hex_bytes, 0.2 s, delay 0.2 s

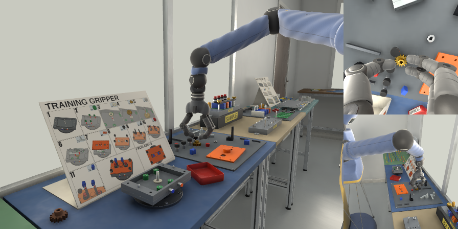R 113 308 1042, -1 100 0, 92 1 -40, 23, tips 0 -23 158, 15 22 161, -15 22 160. Base. Camera 342, 0 19 98, 100 1 0

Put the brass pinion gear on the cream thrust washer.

8098038227FE7FC81BD97800800800800800800800800800800800800
